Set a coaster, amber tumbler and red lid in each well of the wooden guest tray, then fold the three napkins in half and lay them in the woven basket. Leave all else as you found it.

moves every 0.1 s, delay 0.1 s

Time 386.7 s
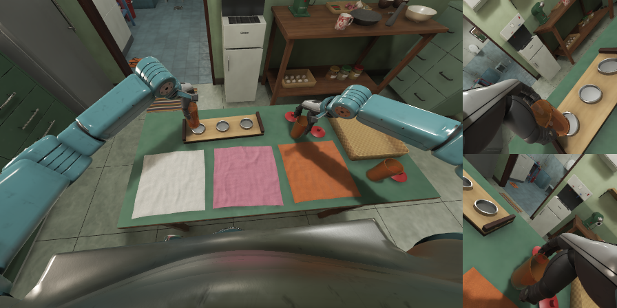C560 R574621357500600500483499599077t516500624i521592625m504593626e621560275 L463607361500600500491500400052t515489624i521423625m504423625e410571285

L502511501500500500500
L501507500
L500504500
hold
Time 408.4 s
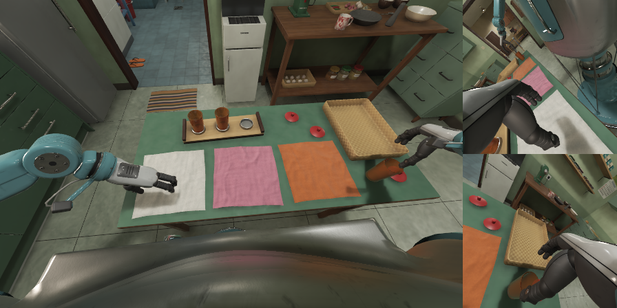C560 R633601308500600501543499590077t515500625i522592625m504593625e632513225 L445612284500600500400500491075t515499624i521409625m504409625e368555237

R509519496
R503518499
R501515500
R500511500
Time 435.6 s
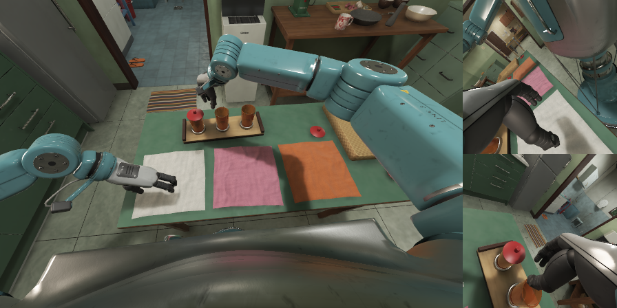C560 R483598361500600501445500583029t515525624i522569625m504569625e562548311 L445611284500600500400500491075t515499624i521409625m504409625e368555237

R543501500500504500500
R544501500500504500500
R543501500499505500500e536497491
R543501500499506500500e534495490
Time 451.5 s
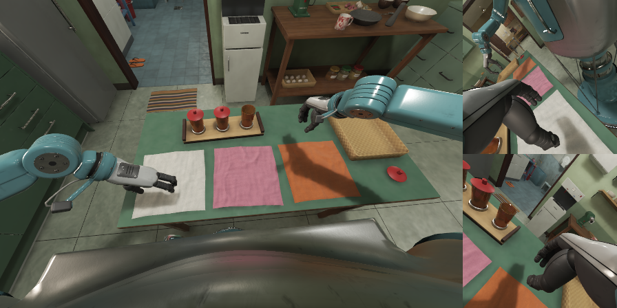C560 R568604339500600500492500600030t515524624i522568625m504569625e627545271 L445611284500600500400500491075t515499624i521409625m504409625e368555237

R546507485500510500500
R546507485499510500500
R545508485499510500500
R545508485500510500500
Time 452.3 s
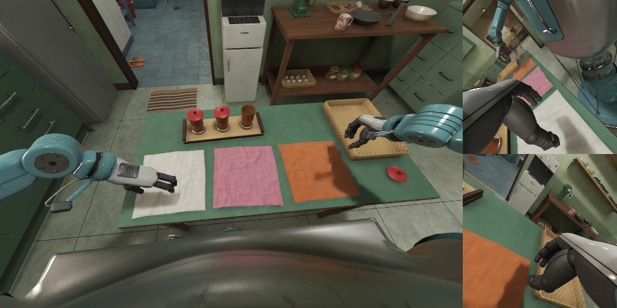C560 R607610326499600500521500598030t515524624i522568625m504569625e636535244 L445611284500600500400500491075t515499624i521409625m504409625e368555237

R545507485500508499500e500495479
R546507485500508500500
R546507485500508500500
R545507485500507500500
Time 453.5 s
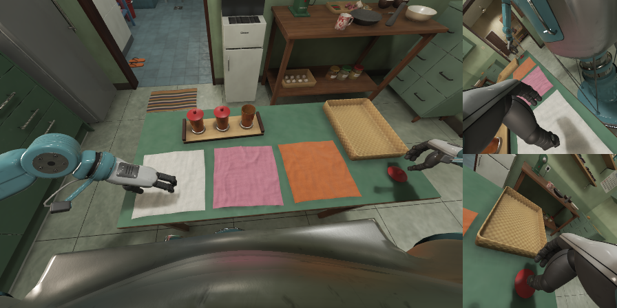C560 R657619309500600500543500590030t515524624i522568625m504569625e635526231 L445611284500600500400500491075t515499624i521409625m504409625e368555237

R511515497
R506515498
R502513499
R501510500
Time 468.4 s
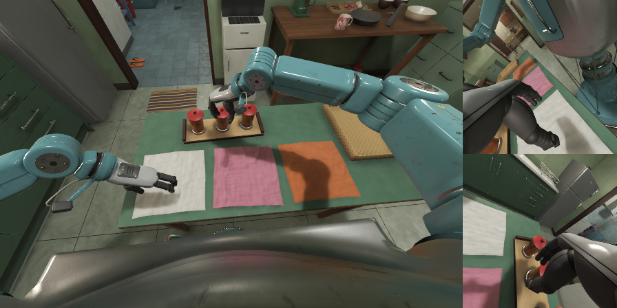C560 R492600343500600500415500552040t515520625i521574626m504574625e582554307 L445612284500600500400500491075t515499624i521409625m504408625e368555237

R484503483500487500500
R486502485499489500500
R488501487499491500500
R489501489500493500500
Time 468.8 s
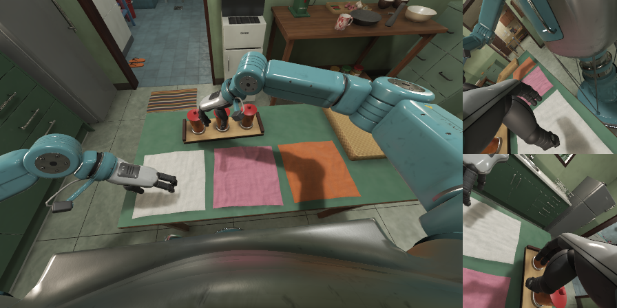C560 R486601336500600500406501535040t515520625i521574626m504574625e578555308 L445612284500600500400500491075t515499624i521409625m504408625e368555237

R490502490500494500500
R492502491500495500500
R494501493500497500500
R495500494500498500500
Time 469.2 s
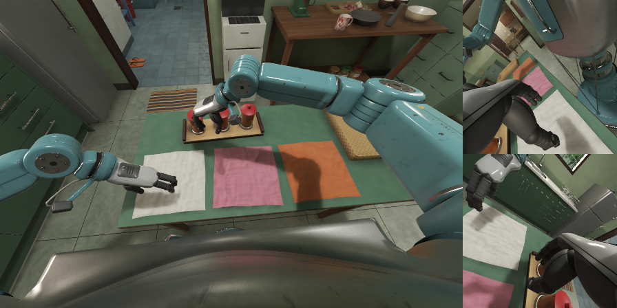C560 R482602332501600500404501527040t515520625i521574626m504574625e575556308 L445612284500600500400500491075t515499624i521409625m504408625e368555237

R496500496
R497500498500499500500
hold
hold
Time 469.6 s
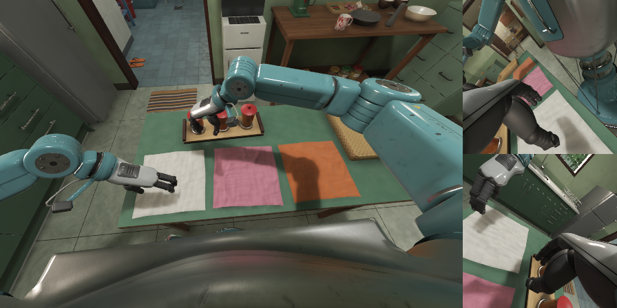C560 R480602331501600500403501526040t515520625i521574626m504574625e574556308 L445612284500600500400500491075t515499624i521409625m504409625e368555237

hold
B500500505
B500500519
B500500537
B500500550
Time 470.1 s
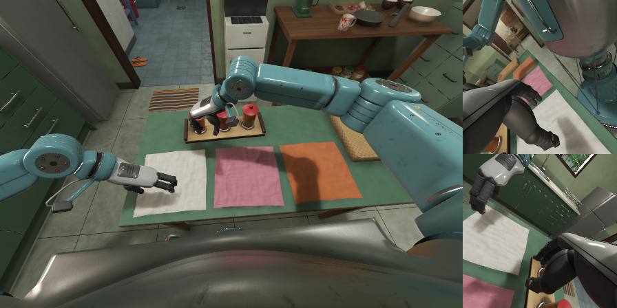C560 R479602331500600500403500525040t515520625i521574626m504574625e572556309 L444612283500600500401500489075t515499624i521409625m504408625e368555235

B500500554
B500500550
B500500538
B500500519
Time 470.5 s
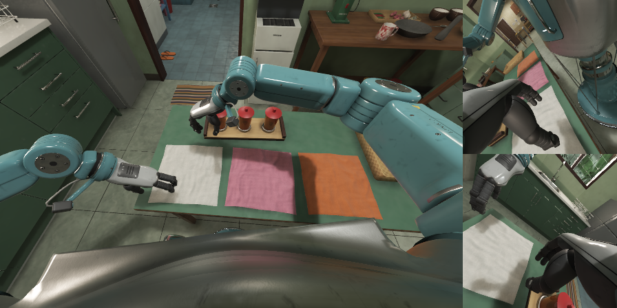C560 R477603332501600500403501523040t515520625i521574626m504574625e571557312 L444613283500600500401500488075t515499624i521409625m504409625e368556235

hold
hold
hold
hold
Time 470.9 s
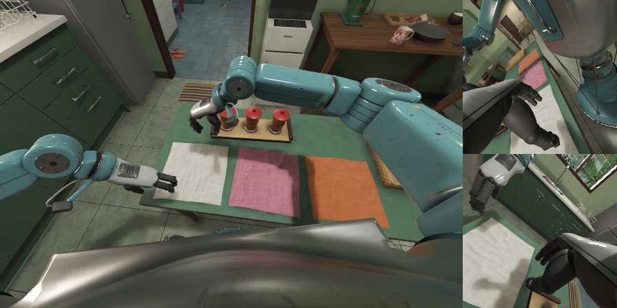C559 R479600334501600500403501525040t515520625i521574626m504574625e572554312 L445610286500600500401500490075t515499624i521409625m504408625e368554239

R498502501 L502502501t500499500i500501500m501501500
R496506502 L505504501500501500500t500493500i500506500m501507500
R491511504500498500500 L508507502500502500500t500488500i500512500m500512500
R487516505500497500500 L512509504500504500500t500488500i500512500m500512500
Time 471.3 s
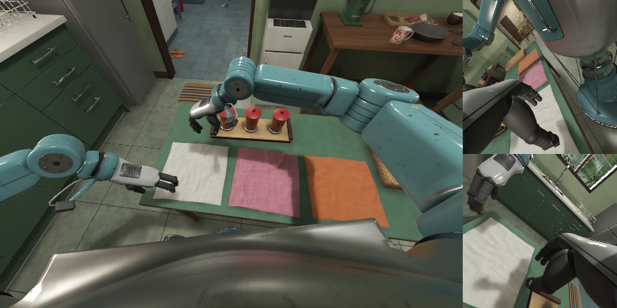C559 R478601334501600500403501525040t515520625i521574626m504574625e572555312 L445611286500600500400500490072t515497624i521410625m504410625e369555240

R483520507500497500500 L516512505500506500500t500489500i500512500m500511500
R482523508500496500500 L518514506500507500500t500492500i500505500m500505500
R482524508500495500500 L518516506500508500500t500497500i500504500m500504500
R484526507501495501500 L517517505500508500500t500497500
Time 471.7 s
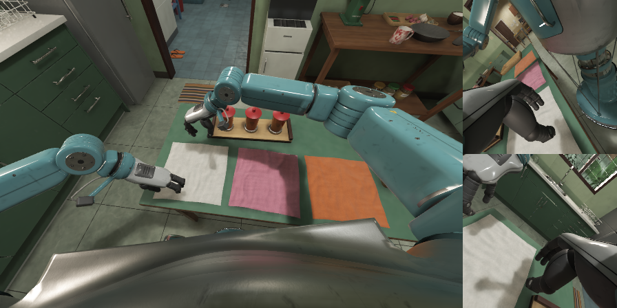C559 R472609337501600499402501520040t515520625i521574626m504574625e564558311 L452616288500600500400500498045t515484624i521424626m504424625e373563246

R487527505501495501500 L515518504500507500500t500499500i500503500
R490529504500496500500 L513519504500506500500t501494499i500505499m500503499
R493529503500497500500 L510521503500505500500t500499500i500501500m500501500
R496528502 L506521502i500499500
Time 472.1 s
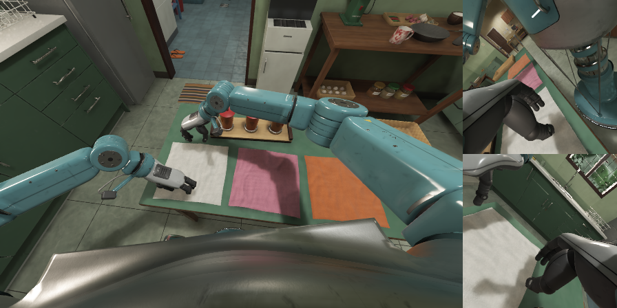C559 R466621339500600499401501513040t515520625i521574626m504574625e555564309 L458624290500600500400500509039t515481624i521427625m504426625e379570252

R499523500 L503518501500501500500m500499500
R499517500 L502514500
R500512500 L501509500
R500507500 L500505500
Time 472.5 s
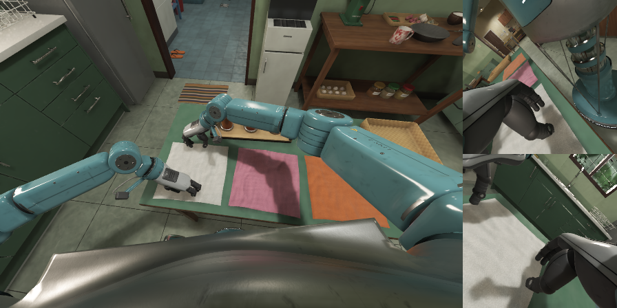C559 R465631340500600500401500511040t515520625i521574626m504574625e551569307 L460631291500600500401500511039t515480624i521426625m504426625e382574253

R500504500
L500501500
hold
hold
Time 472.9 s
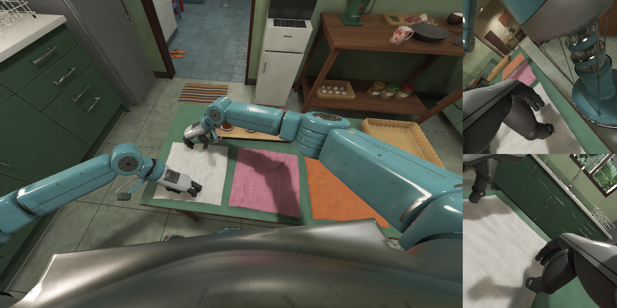C559 R465633340500600500401500512040t515520625i521574626m504574625e550570306 L460633291500600500401500511039t515480624i521426625m504426625e382575253

hold
R500503500 L500503500
R500507500 L500507500
R500509500 L500509500
R500508500 L500508500
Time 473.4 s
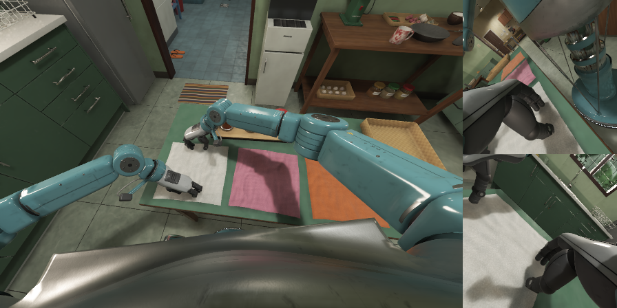C559 R465635340500600500401500512040t515520625i521574626m504574625e550570306 L460635291500600500401500511039t515480624i521426625m504426625e382576252

R500506500 L500506500
R500505500 L500505500
R500504500 L500504500
R501504500 L500503500
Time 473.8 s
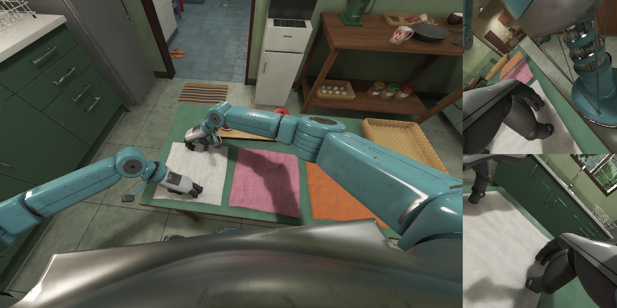C559 R465637340500600500401500512040t515520625i521574626m504574625e549572305 L460637291500600500401500511040t515481624i521427625m504426625e383577252

Li500499500
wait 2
Rt500506500i500494500m500495500 Lt500494500i500504500m500504500
hold
Lm500504500
R501504500t500502499i500492499m500495500 Lt500499499i500505500m500504500
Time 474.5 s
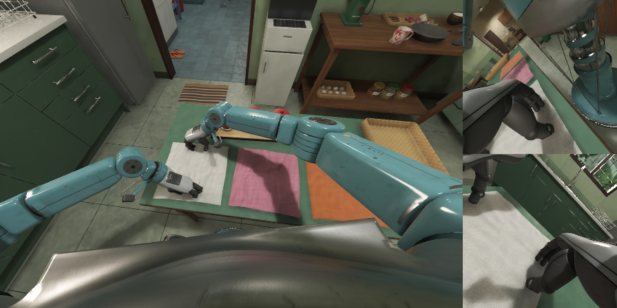C559 R465637340500600500401500512037t515520625i521573626m504571625e549572305 L460637291500600500401500511038t515480625i521427625m504429625e383577253

Ri500493499m500495500 L499502500i500505500m500504500
Ri500493499m500495500 Li500505500m500504501
R501503500m500495500 Li500506500m500504500
R502503500i500499500m500495500 L499503500i500501499m500505500
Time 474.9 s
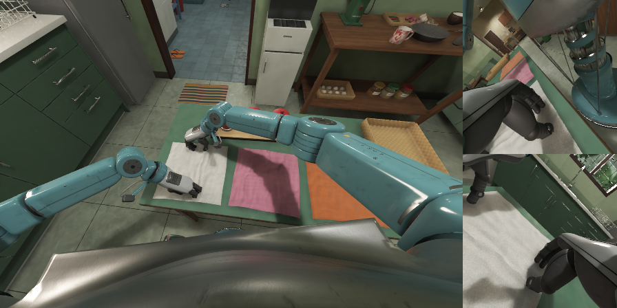C559 R465637340500600500401500512031t515521624i521568626m504565625e549572305 L460637291500600500401500511033t515479624i521430626m504433625e383577252

Rm500495500 Lm500506500
R502504500m500495500 Lm500505500
Rt501505500i500496499m500498499 L498502500i500499500m500505500
Rt501517496i500488496m501494497 Lt500494500i500503500m500502499
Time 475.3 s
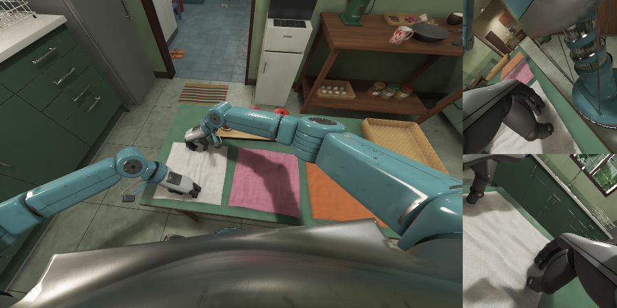C559 R464637340499600500401499511028t515522624i521567626m504562626e549572305 L461637291501600500401501511031t515479624i521430625m504438626e383577252

Rt503528491i499480493m501490495 Lt501482497i499511498m500506497
R501504500t500499501i500498501m500501501 Lt500496500i500504500m500501499
Rt499489503i501504503 L498502500t500498501i500499501m500499501
Ri501505503 Lt500501502i500495501
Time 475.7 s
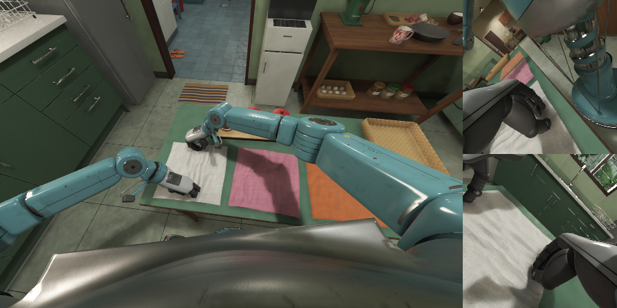C559 R465638340500600500401500512000t517540620i520553622m504554622e549572305 L460637291500600500401501511015t516468623i521435625m504442624e383577252

Ri501500502
Lt500496500
Ri500498501 Lt500494500
Ri500496500
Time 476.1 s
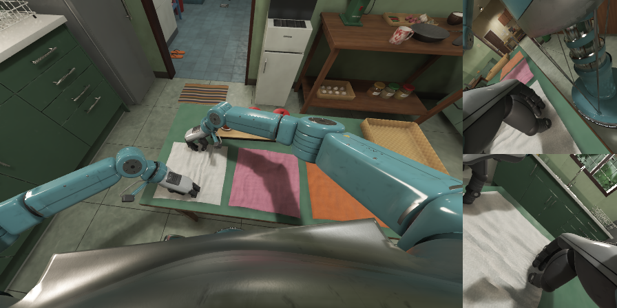C559 R465637340500600500401500512015t515527624i521555625m504560625e549572305 L460637291500600500401500511019t515470625i521432625m504440625e383577252

R502505500i500495500 Lt500494500
Ri500494500 Lt500493499
Rt500508499i499495498m500498499 Lt500491497i500504499m500503499
R503504499t502521494i499488494m500493497 Lt502479492i500513497m500507497
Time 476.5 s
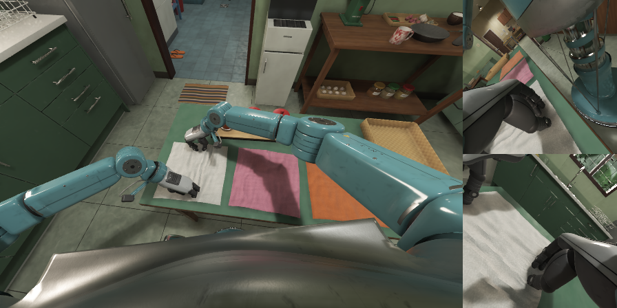C559 R464637340499600500401499512017t515525624i521553626m504561625e549572305 L460637291500600500401500511019t515468625i521430625m504439626e383576252

Rt503532489i498483490m501489495 Lt503470487i500520494m500511495
Rt503532488i498485491m501489496 Lt503474488i499519494m500509496
Lt502485492
R500500500 Lt499513506i500498502m500499503
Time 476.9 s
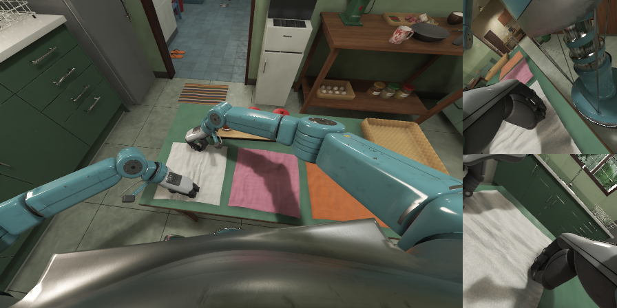C559 R465638340500600500401500512000t515538621i521545623m504553622e549572305 L460638291500600500401500511000t516449618i521441623m504447622e383577252

Rt505522490i497484492m500496499 Lt499511506m500499503
Li501499502m500500503
Rt505522490i497483491m500495499 Lt499502502i500501501m500503501
Rt506523490i497482491 Lt500498501i500502501m500504501
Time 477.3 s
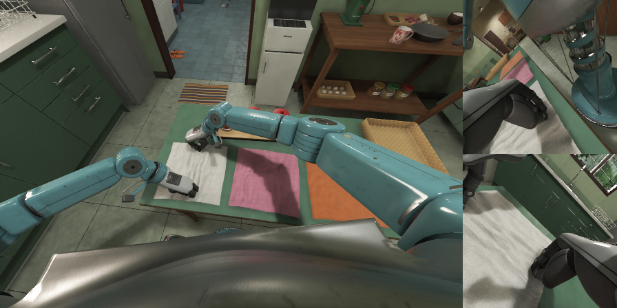C559 R465638340500600500401500512000t513541621i521545623m505549622e549572305 L460637291500600500401500511000t515457624i521440625m504448625e383577252

Rt503497503i500502501m499503503 L500502500t500496500i500504500m500505500
Rt503499503m500500503 Lt500496500i500504500m500501500
Rt503501502m500499502 Li500505500
Rt502503501m500497501 Li500505500
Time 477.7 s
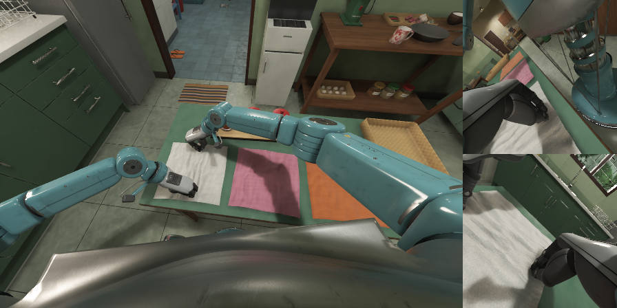C559 R465637340500600500401500512000t513539623i521547625m504550624e549572305 L460637291500600500401500511000t515456625i521444625m504450626e383577252

Rt502505500m500497500 Li500506500
Rt502506500 L498504500i500507499
Rt502507500 L498504500i500508498
Rt502507499 Lt501484494i499512495m501506497
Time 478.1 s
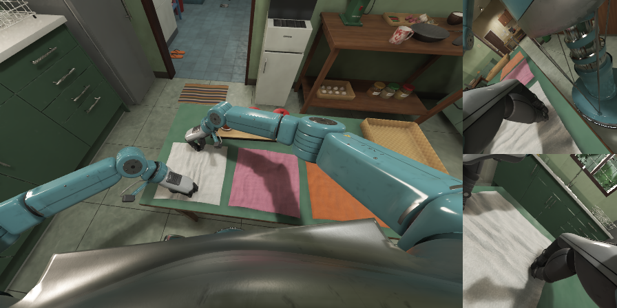C559 R465637340500600500401500512000t513540625i521548625m504548626e549572305 L460637291500600500401500511000t515456625i521446627m504449626e383577252

Rt503514495i499491496m500495497 Lt503472488i498518491m501510495
Rt504527489i497483492m501490495 Lt505464482i497523488m501512493
R500501500t506537482i496478488m501487493 L498501500t505466483
R499498500t506535483 L498499502m501511494
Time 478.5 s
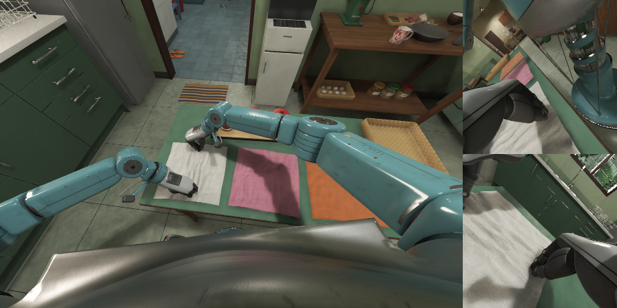C559 R465637340500600500401500512000t513542625i522547625m504548626e549572305 L460637291500600500401500511000t514453624i520447626m504451625e383577252

R499495500 L499496501
R500493500i496480489 L500492500
R500492500 L500491500
R500492500 L500492500
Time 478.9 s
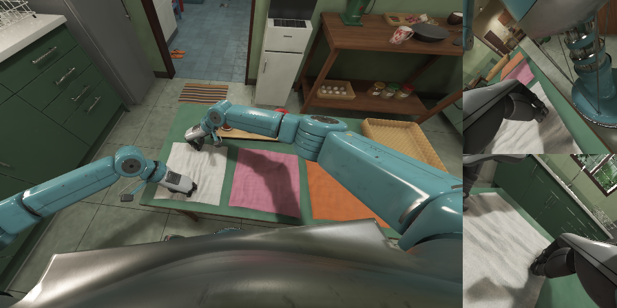C559 R465636340500600500401500512000t513546624i522546624m505548626e550571305 L460636291500600500401500511000t513450623i522448626m502453624e383576252

R500492500t502499500i499501500m499500499 L500493500
R500492500t502498500i499504501m499502499 L500493500t502507501i500502499m502497501
L500495500t501508501i500501500
Rt502503499i500500499 Lt501507500i500501500m501497501
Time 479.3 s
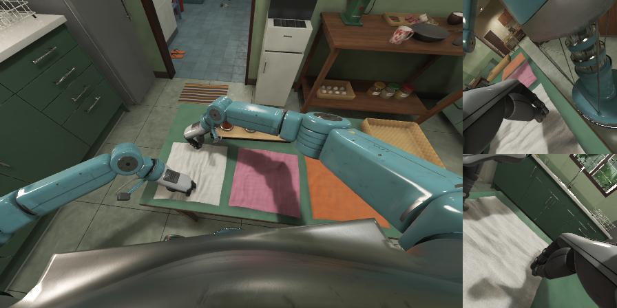C559 R465632340500600500401500512000t513543625i521549625m504550626e551570306 L460632291500600500401500511000t513451624i522447626m503453624e382575253

R500500500t502508497i500495498m500498499 Lt499503499i500503499
Rt502505498i500497499m500499499 Lt499501499i500504499
Rt502502499i500499500 Lt500498499i500504499m500499500
Rt501501499
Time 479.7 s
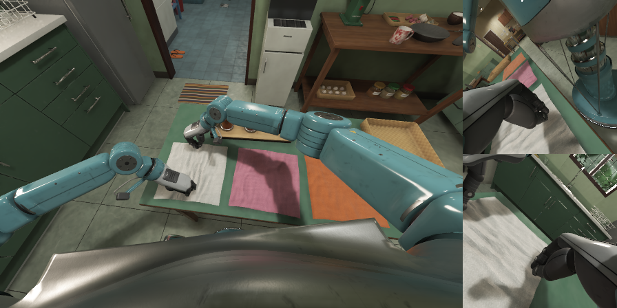C559 R465631340500600500401500512000t513544624i522550625m504551626e551569306 L460632291500600500401500511000t514456623i522447626m504451625e382575253

Rt501502499
Rt501503499 Lt500498499
Rt501502499 Lt500499499
R500501500t501489502i501512503m499512503 Lt499511502i501490502m499487503
Rt500465503i502533504m499529504 L500501500t499535504i501467503m498464504
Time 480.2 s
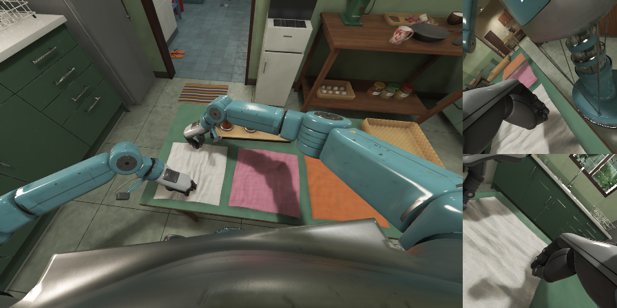C559 R465631340500600500401500512000t513543624i522551625m504551625e551569306 L460632291500600500401500511000t514457623i523448626m504450625e382575253

Rt501452500i502543501m500546501 Lt499548501i501456501m499454501
Rt501458498i499540497m501536499 Lt501541499i500458498m501465499
Lt501525496i498474495m502481497
Rm501511497 Lt501510498i498488497m501490498
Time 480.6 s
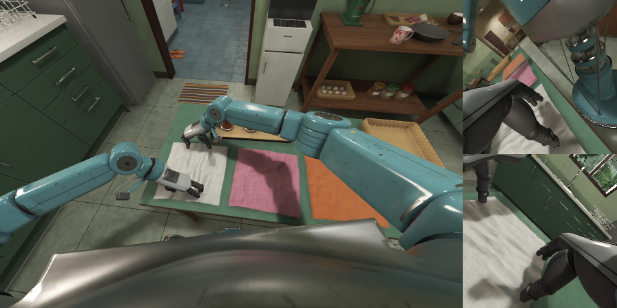C559 R465632340500600500401500512075t514501626i523590628m503591628e551570306 L460632291500600500401500511076t513499626i524409628m503408628e382575253

hold
Rt501500500i499501500 Lt501501500i499497499m500497499
R500501500 L500501500
Rt500501500
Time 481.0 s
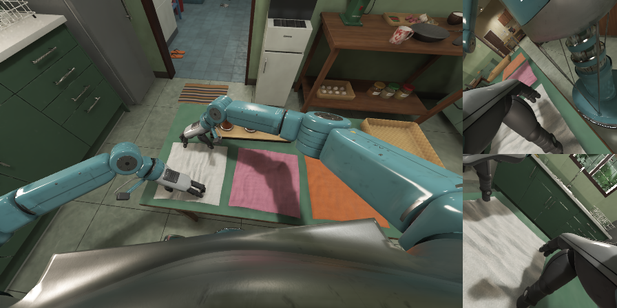C559 R465632340500600500401500512096t515491624i522602625m504602625e551570306 L460632291500600500401500511096t515509624i522398625m504398626e382575253

R500501500 L500501500
R500501500 L500501500
hold
R500501500 L500501500
R500502500 L500502500
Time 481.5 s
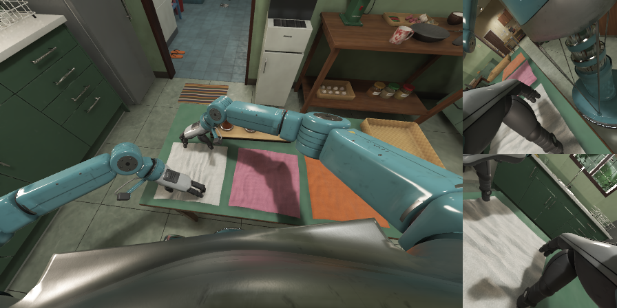C559 R465632340500600500401500512096t515492624i521602625m504602625e551570306 L460632291500600500401500511096t515509624i521398625m504398625e382575253

hold
R500501500 L500501500
R500501500 L500501500
hold
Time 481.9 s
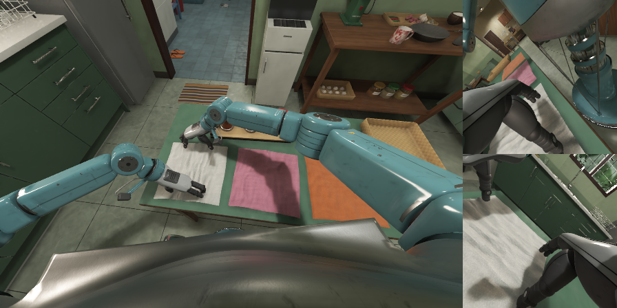C559 R465633340500600500401500512096t515492624i521602625m504602625e551570306 L460633291500600500401500511096t515509624i521398625m504398625e382575252

R500501500 L500501500
R500501500 L500501500
R500501500 L500501500
R500501500 L500501500
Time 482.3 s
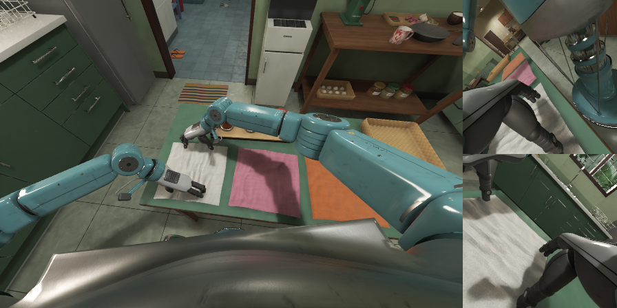C559 R465633340500600500401500512096t515492624i521602625m504602625e551570306 L460633291500600500401500511096t515509624i521398625m504398625e382575252

R500501500 L500502500
R500501500
R500501500 L500501500
R500501500
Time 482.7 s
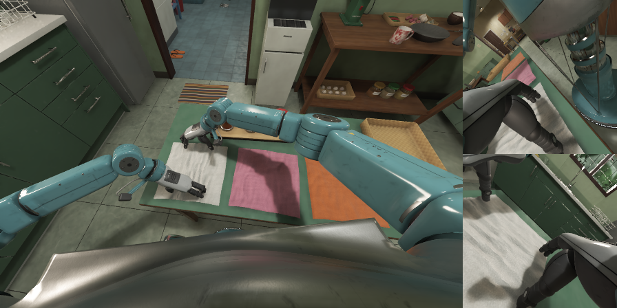C559 R465634340500600500401500512096t515492624i521602625m504602625e550570306 L460634291500600500401500511096t515509624i521398625m504398625e382575252

R500501500 L500501500
R500501500
R500501500 L500501500
R500501500 L500501500
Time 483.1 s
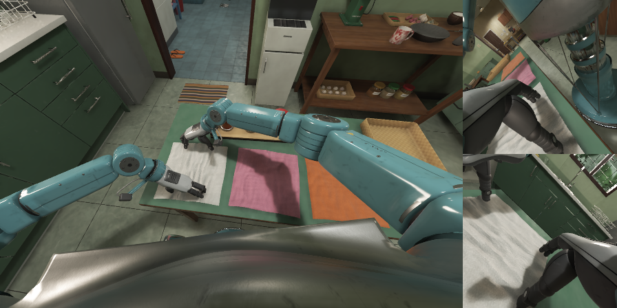C559 R465634340500600500401500512096t515492624i521602625m504602625e550571305 L460634291500600500401500511096t515509624i521398625m504398625e382576252

R500502500 L500502500
hold
R500501500 L500501500
R500501500 L500501500
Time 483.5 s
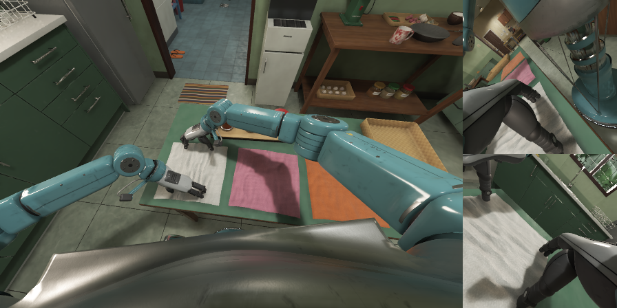C559 R465635340500600500401500512096t515492624i521602625m504602625e550571305 L460635291500600500401500511096t515509624i521398625m504398625e382576252

hold
R500501500
hold
hold
hold
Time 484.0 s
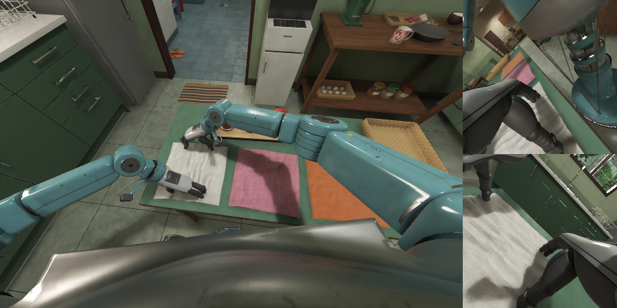C559 R465635340500600500401500512096t515492624i521602625m504602625e550571305 L460635291500600500401500511096t515509624i521398625m504398625e382576252

R500501500 L500502500
R500504500 L500504500
R500505500 L500505500
R500504500 L500504500
R500503500 L500503500
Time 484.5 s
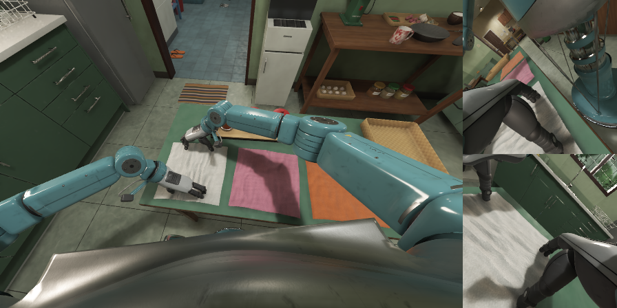C559 R465636340500600500401500512096t515492624i521602625m504602625e549572305 L460636291500600500401500511096t515509624i521398625m504398625e383576252

R500503500 L500503500
R500503500 L500503500
R500503500 L500503500
Lm500499500
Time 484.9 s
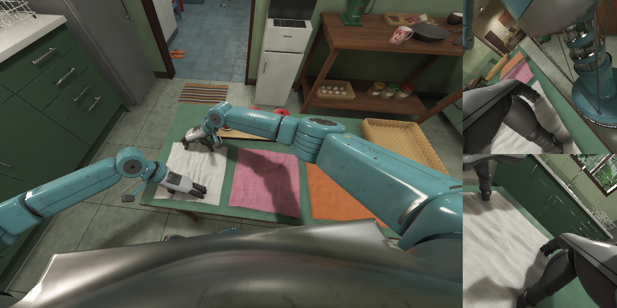C559 R465637340500600500401500512096t515492624i521602625m504602625e549572304 L460637291500600500401500511096t515509624i521398625m504399625e383577252

Rm500501501
Lm500498500
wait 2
Rt500507500i500494500m500494500 Lt500493501i500506500m500506501
Rt500513500i500489500m500489500 Lt500487500i500511500m500512500
R501503500t500513500i500489500m500488500 Lt500487500i500512500m500513500
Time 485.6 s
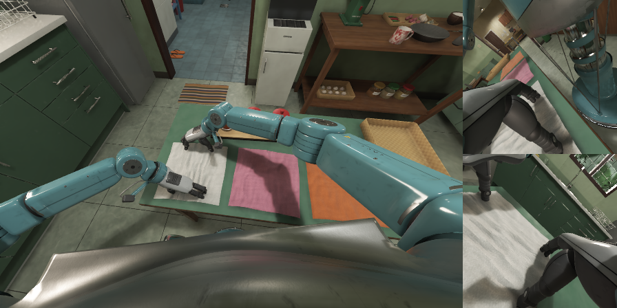C559 R465637340499600500401499512093t515493624i521601626m504601625e549572304 L460637291501600500401501511094t515508624i521399626m504399625e383577252

Rt500506500i500492499m500488500 Lt500493500i500503500m500502500
Rt500504500i500496500m500501500 Lt500495500i500503500m500503500
Rt500506500i500499500m500498500 Lt500490500i500507500m500505500
Rt500511500i500497500m500497500 Lt500489500i500508500m500506500
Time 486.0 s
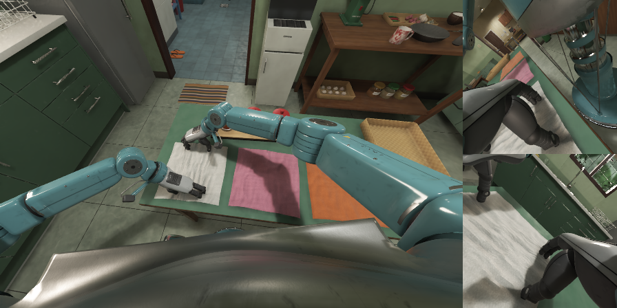C559 R465637340499600500401499511073t515503624i521588625m504594625e549572304 L460637291501600500401501511077t515498624i521408626m504406625e383577252

R501504500t501513500i500495500m500495500 Li500508500m500506500
Lt500491500i500508500m500506500
Rt501511500i500496500m500494500
Rt500508500i500498500m500495501 Lt500495500m500504500
